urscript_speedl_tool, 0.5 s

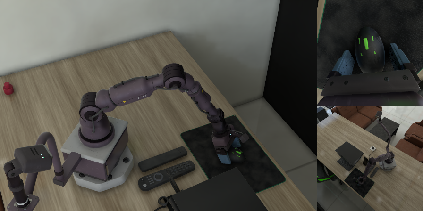R 251 1386 1179, 36 91 -20, -49 0 -87, 85. Camera 1410, -1 69 72, 100 2 0

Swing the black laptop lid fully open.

speedl(in_tool([0.001, 0.003, -0.066, -0.03, 0.04, 0.06]), a=5)
rq_move(23)
